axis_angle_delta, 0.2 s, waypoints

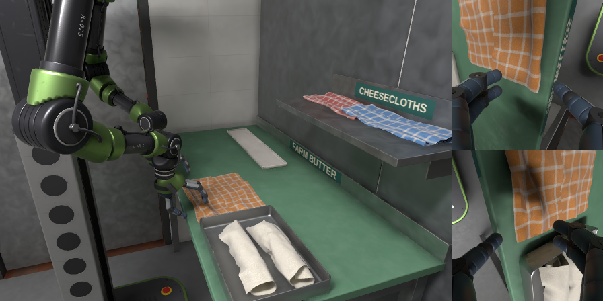R 252 -121 850, 58 0 -82, 82 0 58, 66, tips 0 -42 146, 12 41 147, -12 41 147. L 244 108 850, 58 1 -81, -81 0 -58, 67, tips 0 43 146, 12 -41 147, -12 -41 147. Base. Camera 95 -953 1393, 28 88 -39, 95 -31 -1

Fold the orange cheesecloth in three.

right position: -0.2 -0.1 -2.5; rotation: 0.06 -1.00 0.01 1.8; gripper: 7.2; thumb: 0.0 -0.3 0.0; index: 0.0 0.3 0.0; middle: 0.0 0.3 0.0
left position: -0.2 0.1 -2.5; rotation: -0.24 -0.97 -0.03 1.5; gripper: 7.2; thumb: 0.0 0.2 0.0; index: 0.0 -0.3 0.0; middle: 0.0 -0.3 0.0
base: 0.0 0.0 0.0
